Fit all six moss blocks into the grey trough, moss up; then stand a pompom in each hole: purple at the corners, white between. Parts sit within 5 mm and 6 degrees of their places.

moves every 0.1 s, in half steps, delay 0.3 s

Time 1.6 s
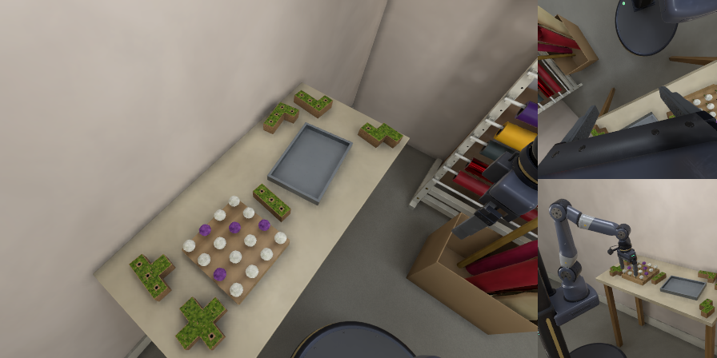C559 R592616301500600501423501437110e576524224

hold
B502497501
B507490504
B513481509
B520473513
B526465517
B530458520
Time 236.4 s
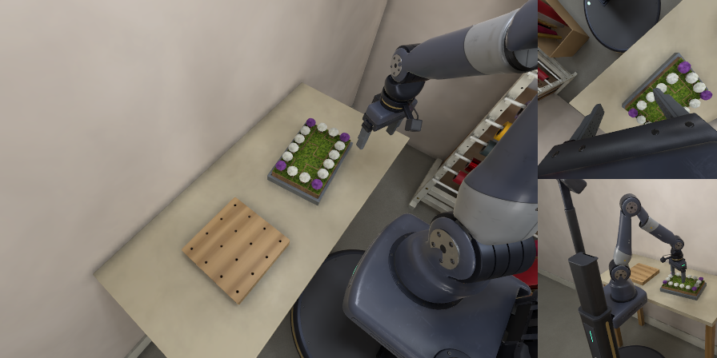C559 R569649370499600501412500452090e580527313

hold
hold
hold
hold
hold
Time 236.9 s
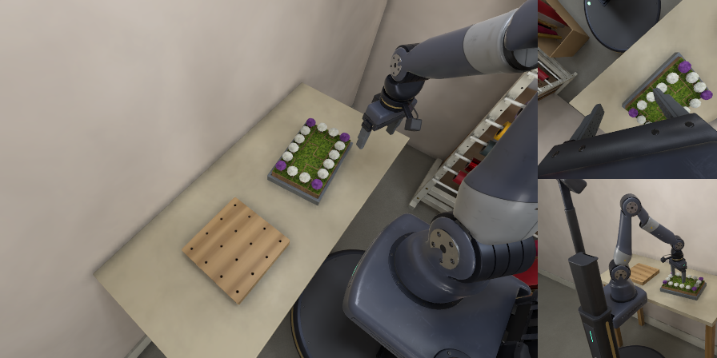C559 R569649370499600501412500452090e580527314

hold
hold
hold
hold
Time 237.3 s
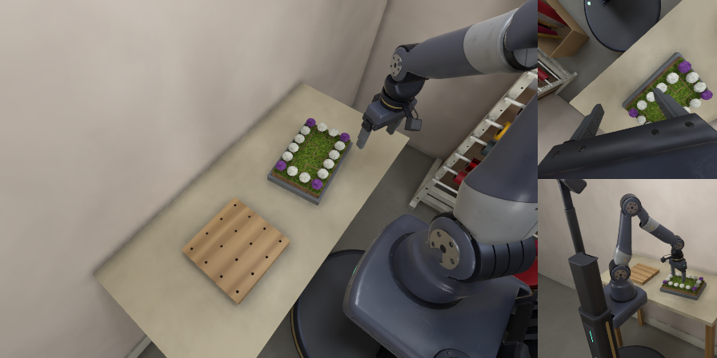C559 R569649370499600501412500452090e580527314

hold
hold
hold
hold
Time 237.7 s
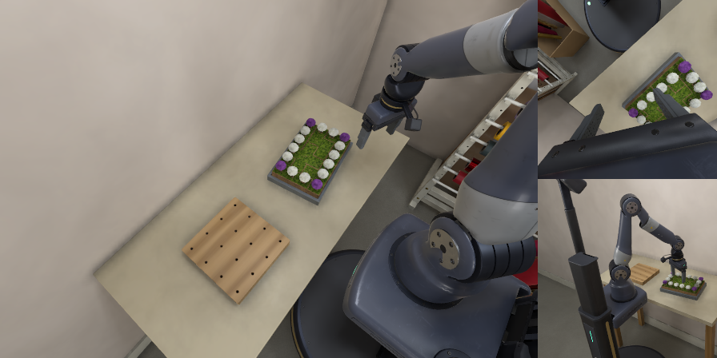C559 R569649370499600501412500452090e580527314

done
